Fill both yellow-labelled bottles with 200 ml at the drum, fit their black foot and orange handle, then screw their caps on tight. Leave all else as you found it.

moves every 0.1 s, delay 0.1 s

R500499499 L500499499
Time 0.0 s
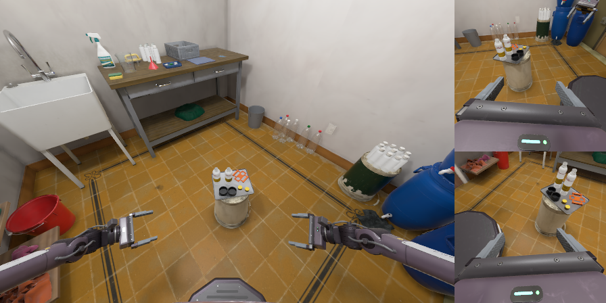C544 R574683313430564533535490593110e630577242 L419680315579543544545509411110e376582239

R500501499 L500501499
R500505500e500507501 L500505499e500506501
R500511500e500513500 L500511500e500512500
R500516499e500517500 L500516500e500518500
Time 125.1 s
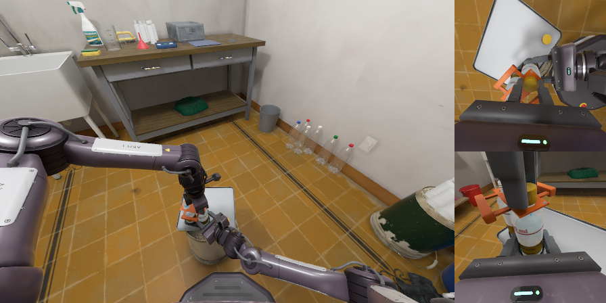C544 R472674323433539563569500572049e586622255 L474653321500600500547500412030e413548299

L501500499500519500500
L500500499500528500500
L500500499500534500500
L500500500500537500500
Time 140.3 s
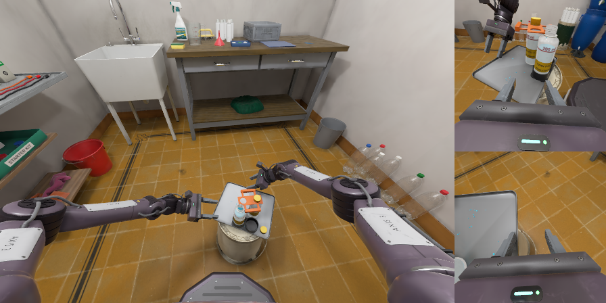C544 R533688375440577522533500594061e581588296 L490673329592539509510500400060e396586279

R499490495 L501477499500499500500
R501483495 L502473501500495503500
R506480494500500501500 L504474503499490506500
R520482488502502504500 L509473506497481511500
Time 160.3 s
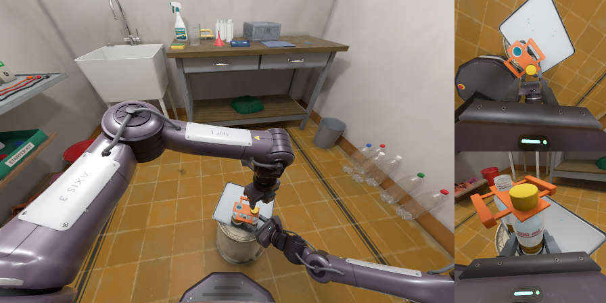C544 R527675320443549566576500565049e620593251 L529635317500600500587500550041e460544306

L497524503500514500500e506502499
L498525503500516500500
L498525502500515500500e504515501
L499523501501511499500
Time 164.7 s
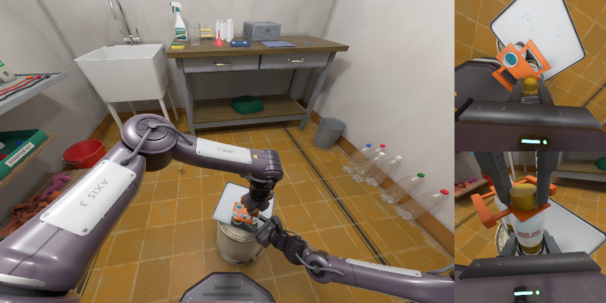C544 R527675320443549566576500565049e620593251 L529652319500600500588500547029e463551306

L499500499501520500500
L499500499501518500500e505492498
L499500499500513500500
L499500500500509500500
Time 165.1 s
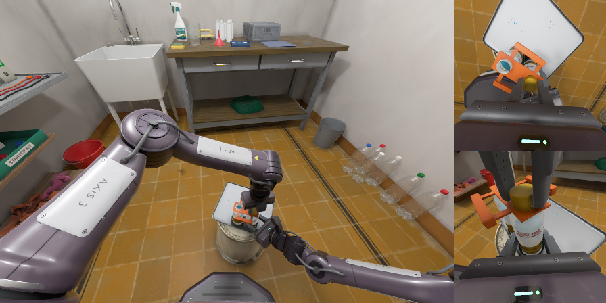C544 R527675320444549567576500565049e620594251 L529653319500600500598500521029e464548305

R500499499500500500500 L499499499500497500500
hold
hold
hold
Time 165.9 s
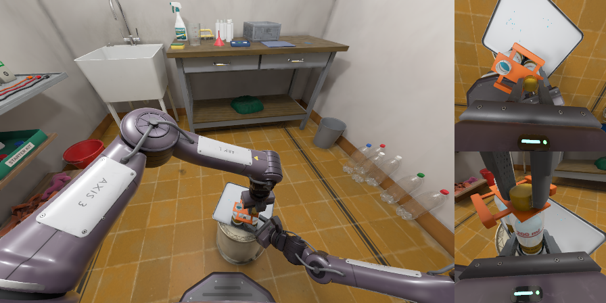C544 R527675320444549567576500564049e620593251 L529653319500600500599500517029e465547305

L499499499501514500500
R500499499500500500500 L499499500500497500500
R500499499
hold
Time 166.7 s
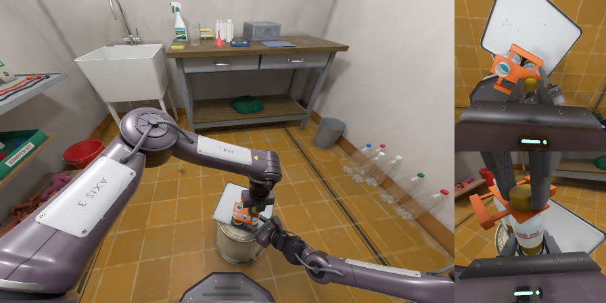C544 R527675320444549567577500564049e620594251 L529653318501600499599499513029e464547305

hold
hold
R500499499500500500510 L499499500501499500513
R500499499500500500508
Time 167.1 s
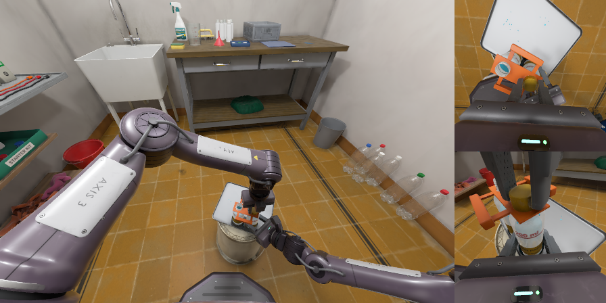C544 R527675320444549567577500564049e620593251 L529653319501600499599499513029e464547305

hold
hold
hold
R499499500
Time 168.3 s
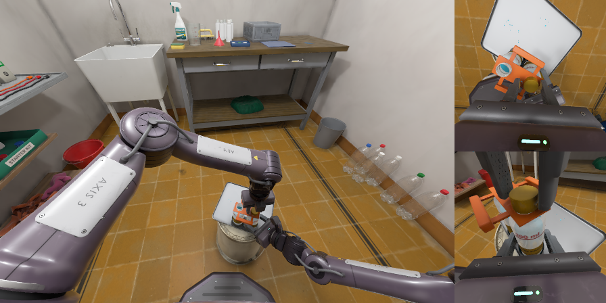C544 R527675320445549567577500564057e620594250 L529653319501600500599499514042e464547305

hold
R505498492 L498490499500501500500
R511498485 L495480500502502500519
R513498484499500499500 L487479503507507501500
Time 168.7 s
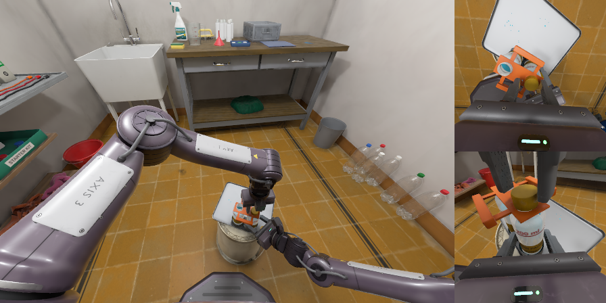C544 R529674318445549567577500563057e621593250 L528650319501600500599499513042e464546305

R511498488497500497500 L479483505512514501500
R509500492493500494500 L471486508517519500500
R508501494489497491500 L465488509520522499500
R506501495487486488500 L464489509520523497500
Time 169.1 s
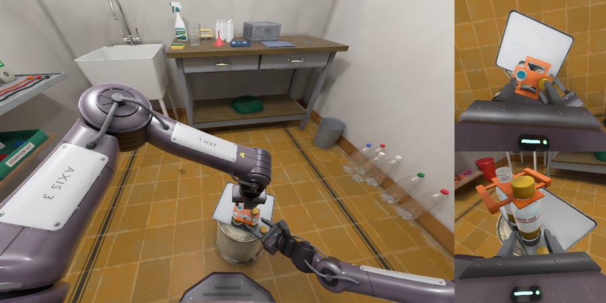C544 R534674314448558563577500564057e624588247 L518643322502598521599500490061e455536305

R507502494486474485500 L465491508519523495500e455480494
R509501496487468482500 L466498505519523493500e448490493
R510501497488468481500 L470505502518523491500e435511493
R509500499491472483500 L479512498515521491500e439523493
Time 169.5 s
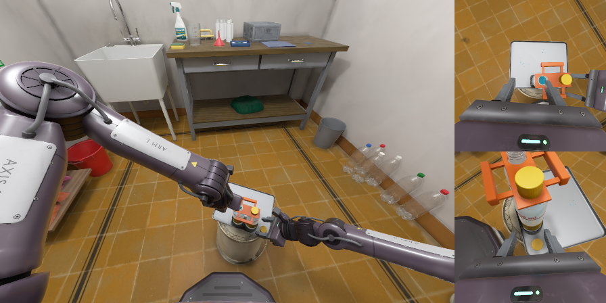C544 R537675312447580530547499588057e626579253 L503640325522587544589500455061e435528302

R508500501494475485500 L487518496513518491500e450529492
R507500501496478487485 L493521494512517491500e457537491
R504501501498482493500 L496523494512517490500e459547488
R502501501499485498500 L499524494511517489500e461555484
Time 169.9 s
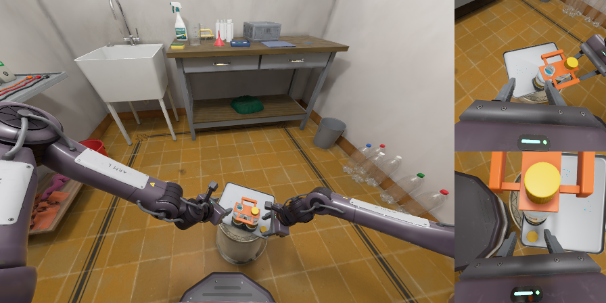C544 R541676312459591506513500599057e622580264 L498649322546573550574500433061e412541298

R502503500500489499500 L500526493511519487500e468557480
R502507500500494500500 L502530492512522484500e477556479
R501509500500497500500 L505531492512522483500e488554481
L508526494509520484500e498547485
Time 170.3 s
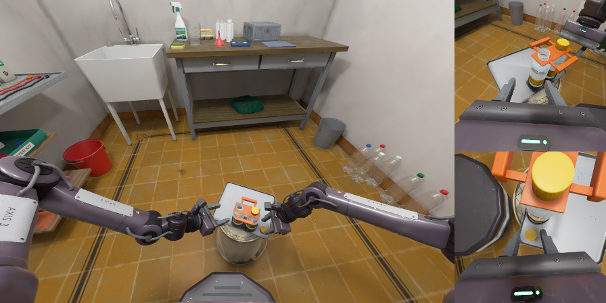C544 R542678312459591499499500600042e620580268 L498662320573553544552500414061e399565290

L510522496506515489500e505538490
L511520499503507495500e508530494
L509515501e508520497
L505507501
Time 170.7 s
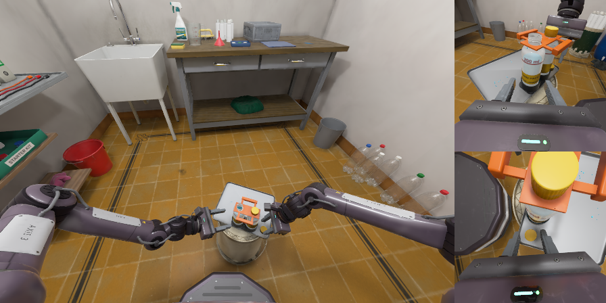C544 R542679312459591499498500600042e620581268 L503671319586539534536501407061e399582285

hold
hold
hold
hold
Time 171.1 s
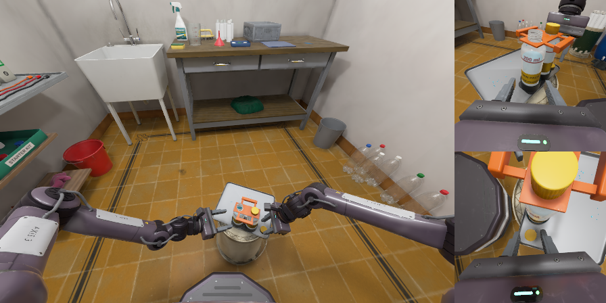C544 R542679312459591499498500600042e620581268 L503673319586539534536501407061e401584285

R500506500500500500494 L509501502500500499500e504508499
R500512500 L518504506e508514499
R500516499 L525505509e511518498
R500516499 L527502510e514515501
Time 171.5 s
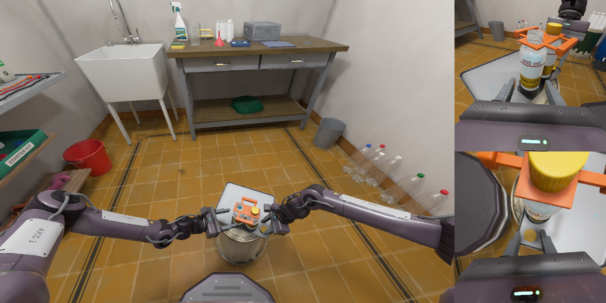C544 R542682313459591499498500600036e619582269 L509674321586539534536501407061e402587285

R501513499 L521501507e514509504
R500508500 L513500504e510504504
R499503499 L505500501e504502502
hold
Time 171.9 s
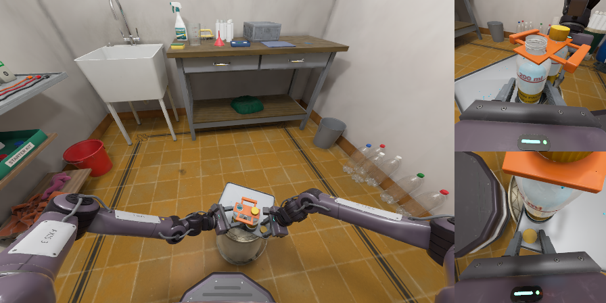C544 R542688312459591499498500600036e617585269 L517674324586539534536501407061e407592285

hold
R500499500500500500487 L500499500500501500485
hold
L500499500500500500500
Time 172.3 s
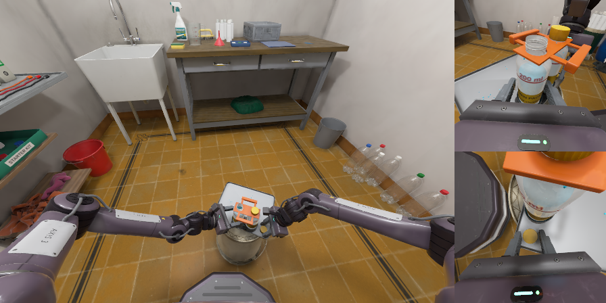C544 R542688312459591499498500600036e617585269 L517674324586539533535501407061e408592286

hold
hold
hold
hold
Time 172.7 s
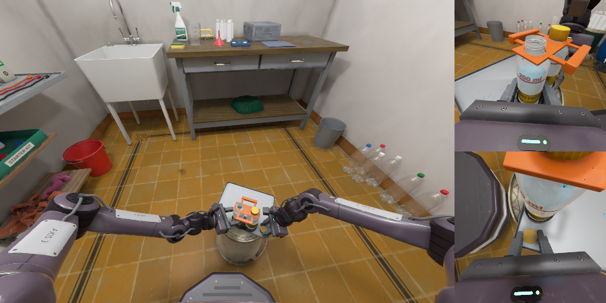C544 R542688312459591499498500600029e617585269 L517674324586539533536500407049e408592286

R500499499500500500492 L500499499500500500497
hold
hold
R500500500
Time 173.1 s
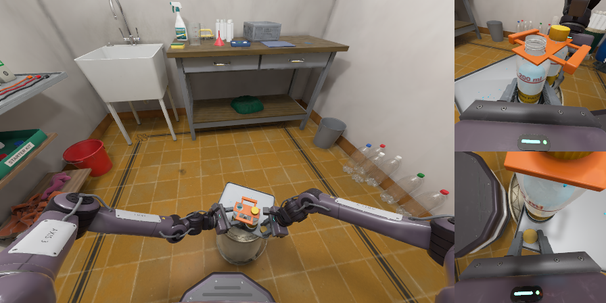C544 R542688312459591499498500600029e617585269 L517674324586539533536500407049e408592286

hold
hold
hold
hold
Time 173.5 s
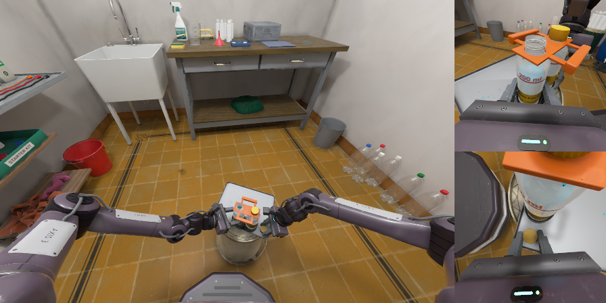C544 R542688312459591499498500600029e617585269 L517674324586539533536500407049e408592286

hold
R500500499
hold
hold
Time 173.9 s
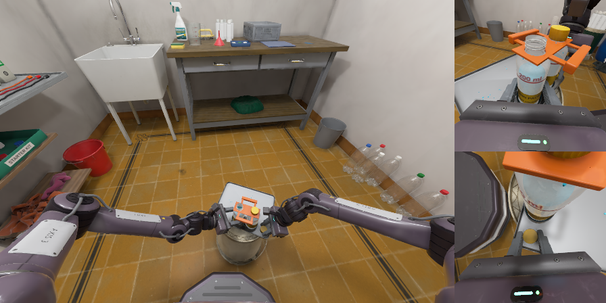C544 R542688312459591499498500600029e617585269 L517674324586539533536500407049e408592286

R500491499
R500481499
R499467500500496500500
R500456499500491500500
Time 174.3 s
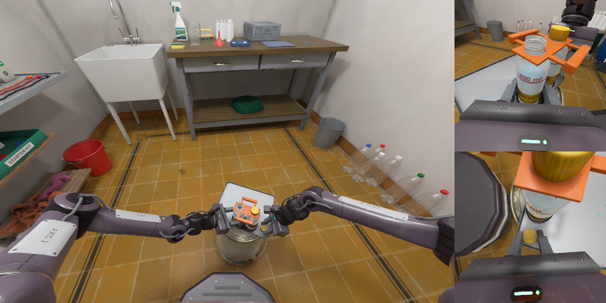C544 R543682312459591499498500600029e618583269 L517674324586539533536500407049e408592286

R500448498500488500500
R499446499500488500500
R496446500500488500500
R492448503499487500500
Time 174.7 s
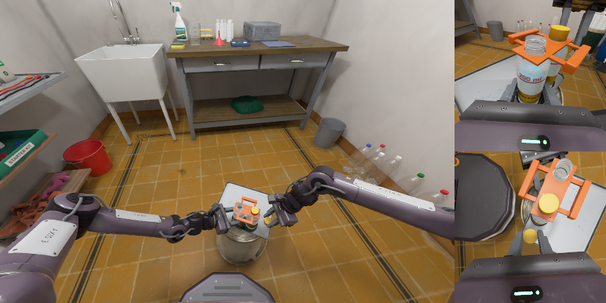C544 R542659312460591493481500598029e622575269 L517674324586539533536500407049e408592286

R480458512499487500500e485489528
R466471520500488500500e473487542
R459484525500488500500e464483548
R460494526500489500500e459483546
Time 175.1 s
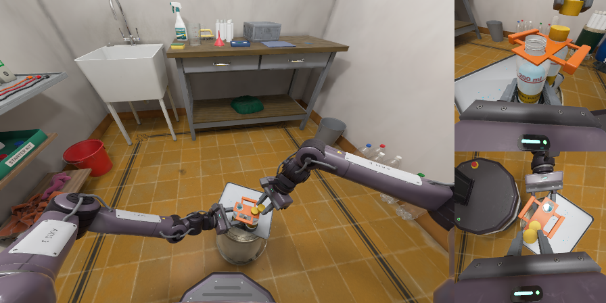C544 R532644318462591485462500593029e616569280 L517675324586539533536500407049e408592286

R470502520501492500500e467488532
R482507511501495500500e478496518
R492505505
hold
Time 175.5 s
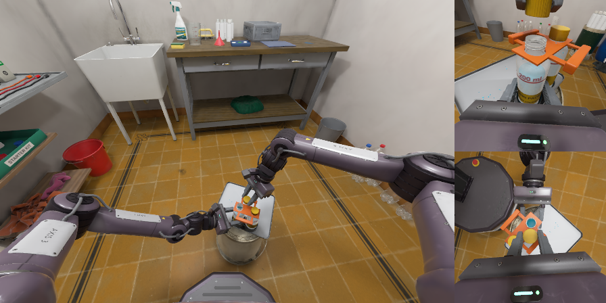C544 R521645326464591480452500588029e602563294 L517674324586539533536500407049e408592286

R500500499
hold
hold
R497500498497500505500
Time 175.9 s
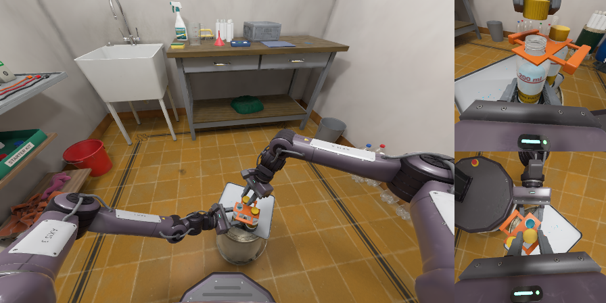C544 R520645326464591481453500588029e601564294 L517675324586539533536500407049e408592286

R494500496494500511500
R493500496493500514500
R492500496493500515500
R493501496493500514500
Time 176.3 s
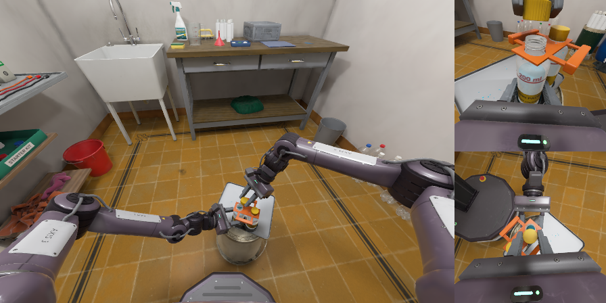C544 R518646325450582473452500588029e603567292 L517675324586539533536500407049e408592286

R494501496494500512500
R496503498496500507500
R498505499
R499505499
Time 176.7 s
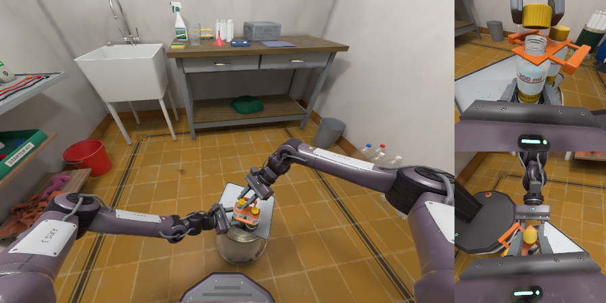C544 R515647324439572467452500588029e603571291 L517675324586539533536500407049e408592286

R499504498
R498503498501500499500
R497501497501500498500
R496500497503500494500
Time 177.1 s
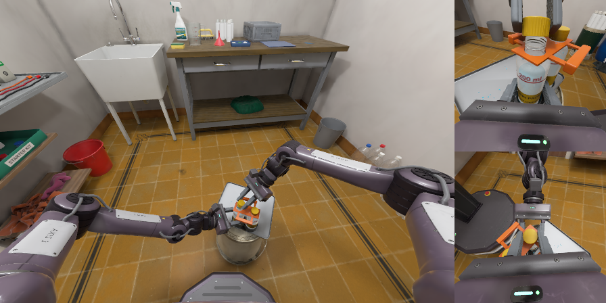C544 R515649323440573467452500588029e603572291 L517675324586539533536500407049e408592286

R496500498506500489500
R497501498507500487500
R498502498508500486500
R500503499507500487500
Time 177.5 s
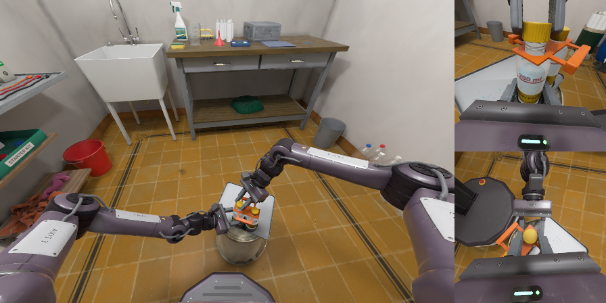C544 R514649323452584474452500588029e601570293 L517675324586539533536500407049e408592286

R501502500506500489500
R501504500504500493500
R501505499
R500503499
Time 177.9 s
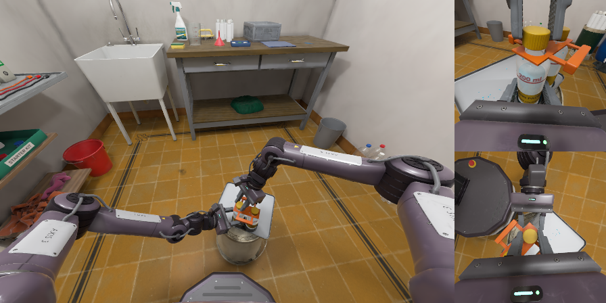C544 R514651323465592481452500588029e598568296 L517674324586539533536500407049e408592286

hold
hold
R500501500500508500500
R500501500500517500500
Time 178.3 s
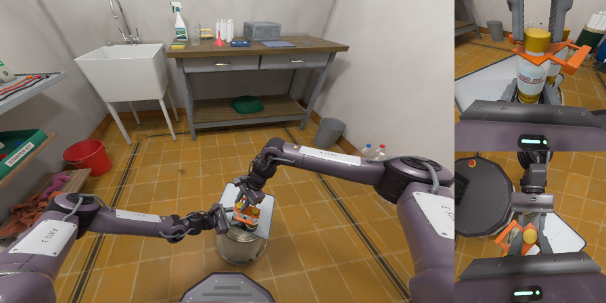C544 R514651323464592481454500589029e597568296 L517675324586539533536500407049e408592286

R501501500500524500500
R501501500500529500500
R500501500500532500500
R500501500500533500500
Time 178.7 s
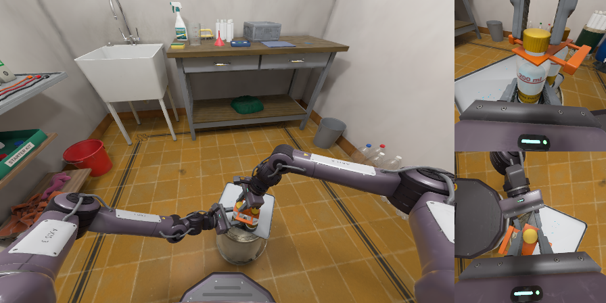C544 R514652323460591496490500599029e604571291 L517675324586539533536500407049e408592286

R500501501500533500500
R501501501500533500500
R501501501500533500500
R501501500500533500500
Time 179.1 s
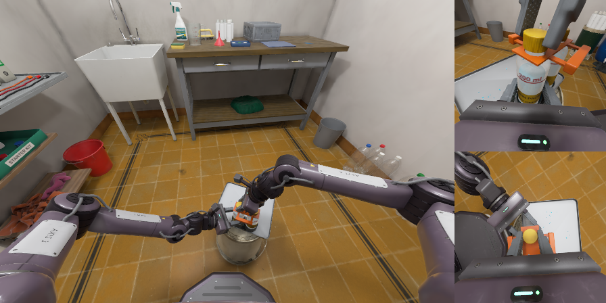C544 R514652323463591516538500592029e608574287 L517675324586539533536500407049e408592286

R501501500500533500500
R501501500500533500500e489506508
R501501500500533500500
R501501500500532500500
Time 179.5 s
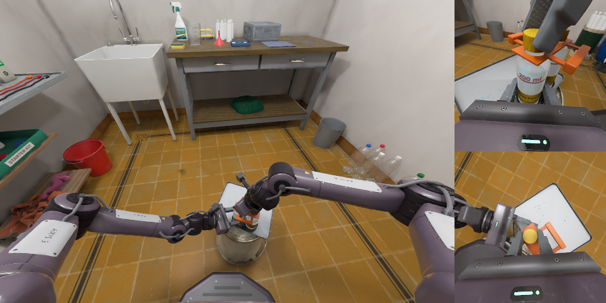C544 R514651324475591532578500563029e605577287 L517674324586539533536500407049e408592286

R501501500500532500500
R501501500500532500500e469497521
R501501500500527500500e470487522
R501501500500520500512e476487517
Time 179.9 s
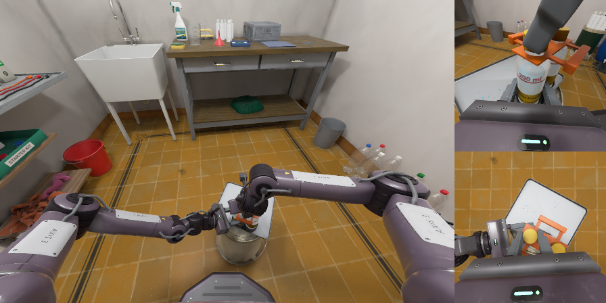C544 R514652324492591540598500520029e595579294 L517674324586539533536500407049e408592286

R501501500500511500500
hold
hold
hold
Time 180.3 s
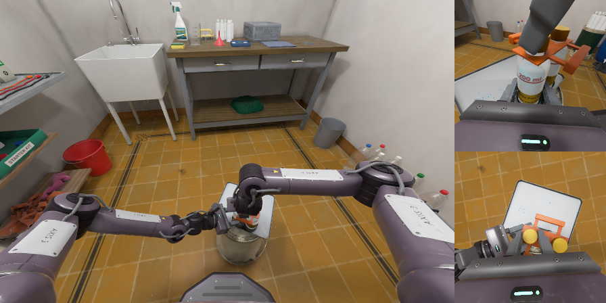C544 R515652324497591541600500507039e589575299 L517674324586539533536500407049e408592286

R500499499
hold
hold
hold
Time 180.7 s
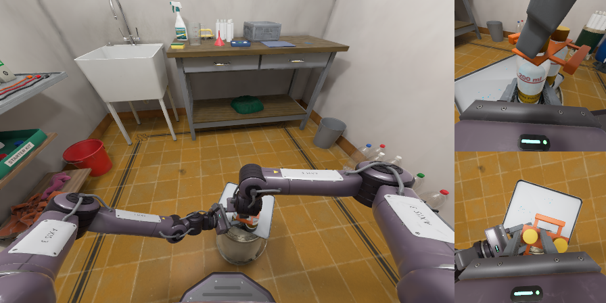C544 R515652324497591541600500507041e589575299 L517674324586539533536500407049e408592286

R499500499498492500500e506489500
R498500499497482499500e513484498
R498500499495473499500
R498500498494466498500
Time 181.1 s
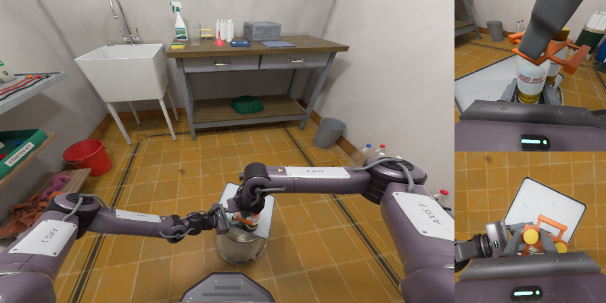C544 R514652324491593537597499525041e591572299 L517675324586539533536500407049e408592286

R498499498494462497500
R498500497494460496500
R499500497495460496500e501487502
R500499498496460495500
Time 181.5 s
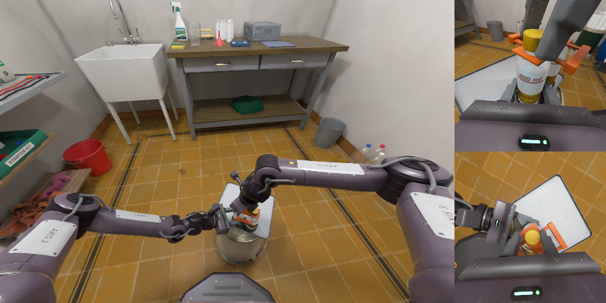C544 R513653323480596519567500574041e597568296 L517674324586539533536500407049e408592286

R501499498497460494500
R501500498498461494500
R501500498499461493500
R501499499500460493500
